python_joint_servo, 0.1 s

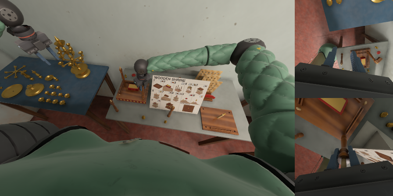R joints 82 17 -105 112 -104 77 52, 570 122 982, 0 0 -100, 71 -70 0, 25. L joints 116 99 -107 124 91 -99 -86, 499 606 1232, 0 0 -100, 93 -38 1, 40. Torso joints 846. Base. Head 9 59. Camera 129 18 1590, 51 8 -86, 16 -99 0
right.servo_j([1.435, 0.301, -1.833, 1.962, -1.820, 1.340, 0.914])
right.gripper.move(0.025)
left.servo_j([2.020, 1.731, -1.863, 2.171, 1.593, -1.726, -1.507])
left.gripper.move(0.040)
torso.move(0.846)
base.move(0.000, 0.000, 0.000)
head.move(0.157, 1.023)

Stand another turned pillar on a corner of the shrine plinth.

right.servo_j([1.430, 0.299, -1.835, 1.960, -1.825, 1.338, 0.916])
right.gripper.move(0.000)
